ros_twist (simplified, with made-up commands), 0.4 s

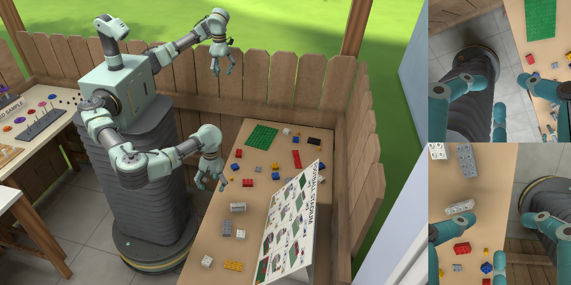R 489 -206 157, 0 0 -100, -91 41 0, 65, tips 0 -42 146, 34 20 146, -34 20 146. L 385 271 388, 0 1 -100, 98 17 0, 42, tips 0 34 145, 23 -13 144, -23 -13 144. Base. Camera 775 -937 1014, -27 72 -64, 95 31 -5

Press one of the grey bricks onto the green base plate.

right_twist: {linear: {x: 0.073, y: -0.086, z: -0.098}, angular: {x: 0.00, y: -0.01, z: 0.73}}
right_gripper: {position: 0.069}
right_thumb: {thumb_x: 0.000, thumb_y: 0.000, thumb_z: 0.000}
right_index: {index_x: 0.000, index_y: 0.000, index_z: 0.000}
right_middle: {middle_x: 0.000, middle_y: 0.000, middle_z: 0.000}
left_twist: {linear: {x: 0.000, y: 0.000, z: 0.000}, angular: {x: 0.00, y: 0.00, z: 0.00}}
left_gripper: {position: 0.060}
left_thumb: {thumb_x: 0.000, thumb_y: 0.031, thumb_z: 0.007}
left_index: {index_x: 0.042, index_y: -0.023, index_z: 0.013}
left_middle: {middle_x: -0.042, middle_y: -0.023, middle_z: 0.013}
cmd_vel: {linear: {x: 0.000, y: 0.000}, angular: {z: 0.000}}
